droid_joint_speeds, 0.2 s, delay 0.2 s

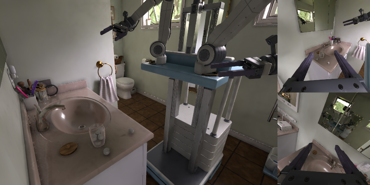R joints 44 -15 146 91 62 32, 630 -227 1373, 88 38 -30, 47 -82 33, 80. L joints 77 27 133 52 94 22, 503 308 1262, 64 -76 -14, -75 -65 11, 73. Torso joints 883. Camera 1033 484 1382, -60 -69 -40, -76 65 0

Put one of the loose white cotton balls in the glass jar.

[0.00, 0.00, 0.00, 0.00, 0.00, 0.00, 0.00, -0.71, 0.13, 0.19, 0.53, -0.68, -0.29, 0.15, 0.000]
